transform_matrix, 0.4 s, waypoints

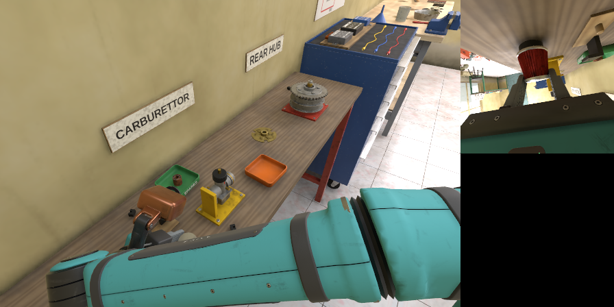R 389 439 62, 51 -64 -57, 79 62 0, 42. Camera 72 421 563, 74 -19 -64, -26 -97 -1
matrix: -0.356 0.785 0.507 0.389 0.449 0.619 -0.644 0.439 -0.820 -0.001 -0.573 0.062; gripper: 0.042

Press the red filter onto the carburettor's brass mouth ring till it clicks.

matrix: -0.457 0.785 0.418 0.403 0.582 0.620 -0.527 0.424 -0.673 0.002 -0.740 0.186; gripper: 0.032
